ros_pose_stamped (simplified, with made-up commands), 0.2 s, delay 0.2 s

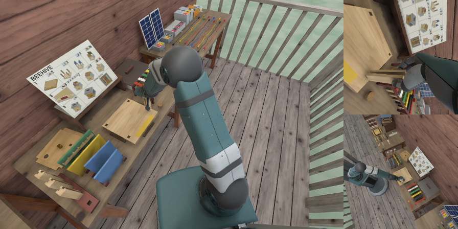R 641 219 179, 39 -29 -88, 58 82 -1, 24, tips 18 30 124, 24 69 125, 5 68 124. Base. Head -9 55. Camera 11 162 870, 56 -9 -82, -16 -99 0
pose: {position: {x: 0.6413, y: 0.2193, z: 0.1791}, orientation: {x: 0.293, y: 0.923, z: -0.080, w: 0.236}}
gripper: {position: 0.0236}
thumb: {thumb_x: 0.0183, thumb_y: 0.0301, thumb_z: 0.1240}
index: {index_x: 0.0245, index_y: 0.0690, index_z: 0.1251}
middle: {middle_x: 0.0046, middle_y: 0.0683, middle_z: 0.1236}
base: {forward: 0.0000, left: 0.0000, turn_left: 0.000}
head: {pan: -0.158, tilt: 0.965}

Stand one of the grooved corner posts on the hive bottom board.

pose: {position: {x: 0.6414, y: 0.2196, z: 0.1660}, orientation: {x: 0.290, y: 0.923, z: -0.081, w: 0.238}}
gripper: {position: 0.0086}
thumb: {thumb_x: 0.0193, thumb_y: 0.0610, thumb_z: 0.1104}
index: {index_x: 0.0222, index_y: 0.0536, index_z: 0.1205}
middle: {middle_x: 0.0047, middle_y: 0.0542, middle_z: 0.1178}
